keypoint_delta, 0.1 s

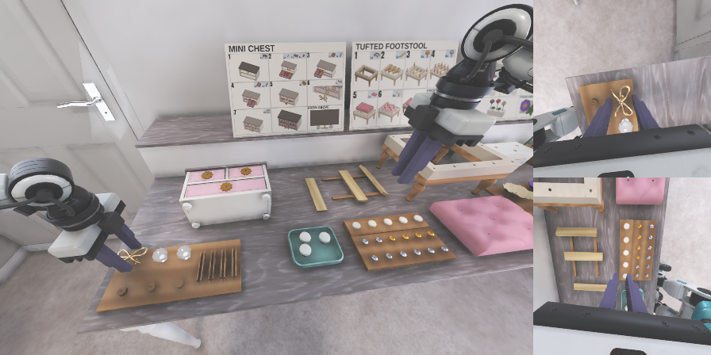R 321 277 317, 0 100 1, -1 1 -100, 17. L -346 448 201, 0 100 0, -13 0 99, 46. Base. Head 0 42. Camera 489, 0 67 74, 100 0 0

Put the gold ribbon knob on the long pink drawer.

L500500500505500460495500540 B500500500
